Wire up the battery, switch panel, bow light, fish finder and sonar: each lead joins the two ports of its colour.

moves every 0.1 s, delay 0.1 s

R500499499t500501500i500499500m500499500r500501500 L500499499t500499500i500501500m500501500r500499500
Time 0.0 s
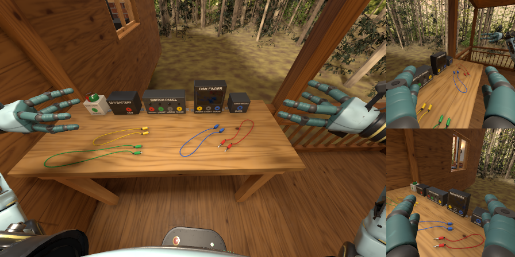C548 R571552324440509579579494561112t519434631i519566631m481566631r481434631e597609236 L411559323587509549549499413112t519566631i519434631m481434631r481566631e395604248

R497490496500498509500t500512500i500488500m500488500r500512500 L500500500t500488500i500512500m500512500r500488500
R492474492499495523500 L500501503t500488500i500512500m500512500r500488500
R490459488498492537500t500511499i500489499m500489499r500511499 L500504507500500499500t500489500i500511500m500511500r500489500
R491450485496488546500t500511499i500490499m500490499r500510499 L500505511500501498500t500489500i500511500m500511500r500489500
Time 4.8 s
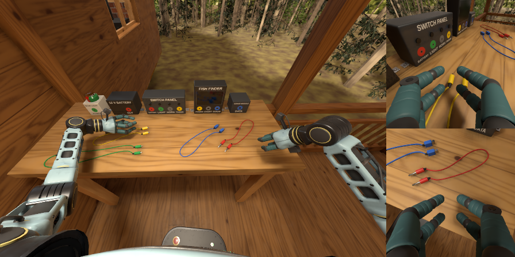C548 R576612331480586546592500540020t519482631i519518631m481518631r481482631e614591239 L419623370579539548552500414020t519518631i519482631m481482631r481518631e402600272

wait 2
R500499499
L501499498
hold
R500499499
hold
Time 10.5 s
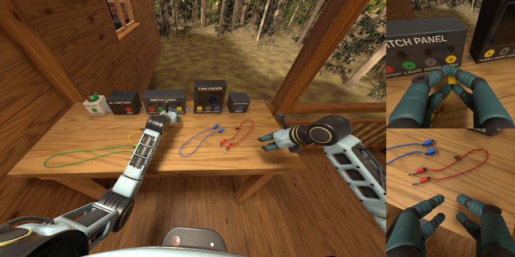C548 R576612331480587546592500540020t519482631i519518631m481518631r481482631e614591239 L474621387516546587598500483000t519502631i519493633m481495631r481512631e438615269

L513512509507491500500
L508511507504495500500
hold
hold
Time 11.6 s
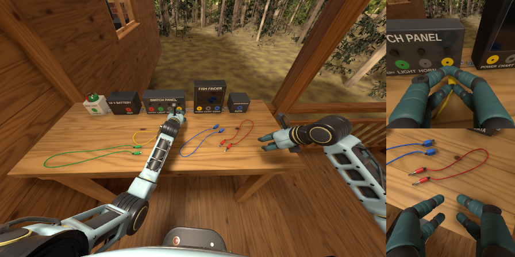C548 R576612331480587546592500540020t519482631i519518631m481518631r481482631e614591239 L478624390506539592600500493000t519502631i519493633m481495631r481512631e450615268

L498500499
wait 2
Lt500492493i500521487m500534475r500466478
Lt500512499i500493499m500530479r500471483
Lt500513499
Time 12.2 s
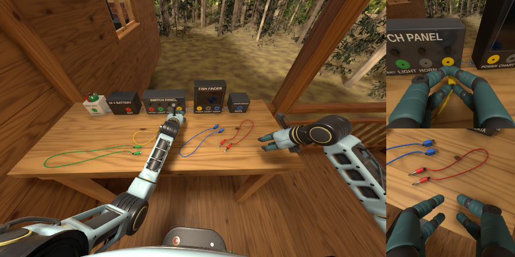C548 R576612331480587546592500540020t519482631i519518631m481518631r481482631e614591239 L478625390506539592600500493000t519504631i519494633m481495631r481512631e449615268

Lt500514501i500493499
Li500493499
Li500492499
hold
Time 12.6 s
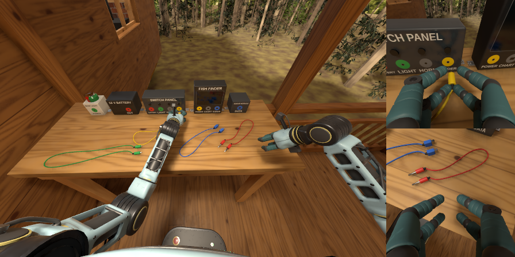C548 R576612331480587546592500540020t519482631i519518631m481518631r481482631e614591239 L478625390506539592600500493017t519519631i519486631m481495631r481512631e449615268

hold
hold
L497500505503499500500e500498504
L496501511506497500500e503497506
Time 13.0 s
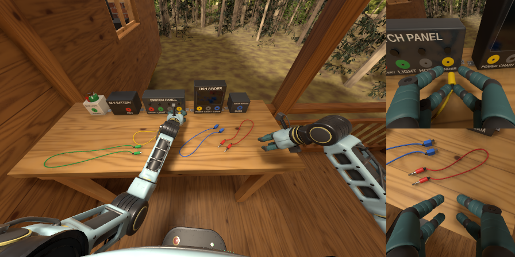C548 R576612331480587546592500540020t519482631i519518631m481518631r481482631e614591239 L478625390506539592600500493023t519520631i519481631m481495631r481512631e449615268

L496502514507497500500
L497501512506498500500
L499500507504499500500
L499499503
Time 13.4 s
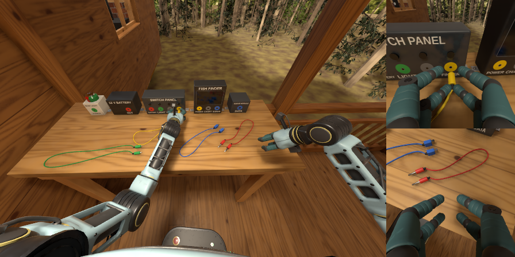C548 R576612331480587546592500540020t519482631i519518631m481518631r481482631e614591239 L477625394504534594600501496023t519520631i519481631m481495631r481512631e450614270

hold
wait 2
L499500500
L499500503
L499500505
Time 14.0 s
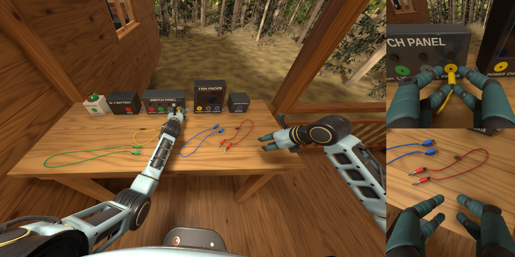C548 R576612331480587546592500540020t519482631i519518631m481518631r481482631e614591239 L477625395503532595600501496023t519520631i519481631m481495631r481512631e451613270

L499500506
L499499506
L499499506
L499499506
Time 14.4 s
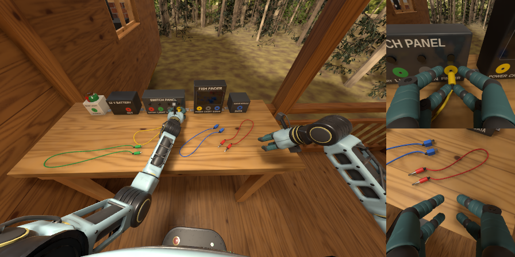C548 R576612331480587546592500540020t519482631i519518631m481518631r481482631e614591239 L477625397503532595600501496023t519520631i519481631m481495631r481512631e452612272

L499500506
L499500507
L499499509
L499499510
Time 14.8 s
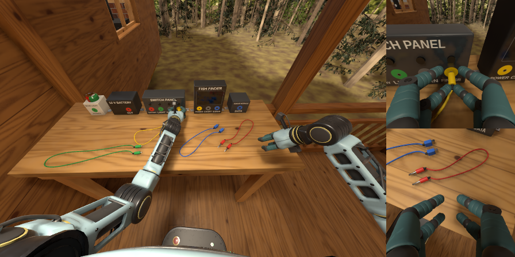C548 R576612331480586546592500540020t519482631i519518631m481518631r481482631e614591240 L477625400503532595600501496023t519520631i519481631m481495631r481512631e452611274

L499500511
L499500511m500529480
Lm500519489r500481491
hold
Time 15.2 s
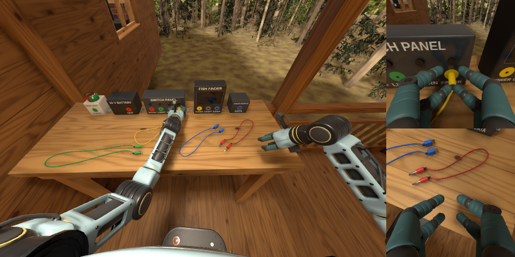C548 R576612332480586546592500540020t519482631i519518631m481518631r481482631e614591240 L477625402503533595600501496023t519520631i519481631m481496631r481513631e452610277

L499500507
Lm500519490
L499500506501499499500
hold
hold
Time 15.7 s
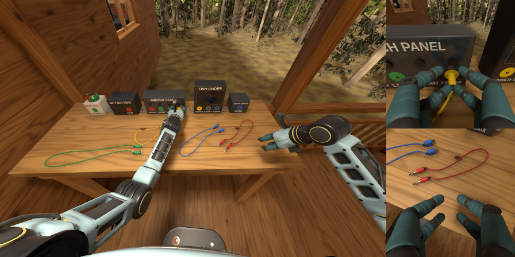C548 R576612332480586546592500540020t519482631i519518631m481518631r481482631e614591241 L477625402503533594600501496023t519520631i519481631m481496630r481513631e452610277

L500500503
L500500499
L500500497
L500500495
